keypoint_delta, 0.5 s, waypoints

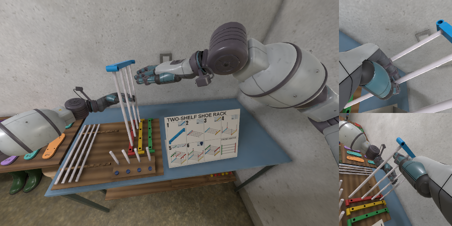R -27 260 369, -24 96 15, -81 -28 51, 33, tips 72 128 92, 37 174 124, 7 189 126. L -218 391 527, 100 -3 -6, -7 -35 -93, 7, tips 19 -46 152, 30 -72 154, 6 -74 154. Base. Head -7 43. Camera 689, 0 69 73, 100 0 0

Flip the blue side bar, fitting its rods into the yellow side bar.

R500500500497498502504501497t500500500i500501498 L511504507500516502499501492t503480493i500514494m501509496 B500500500
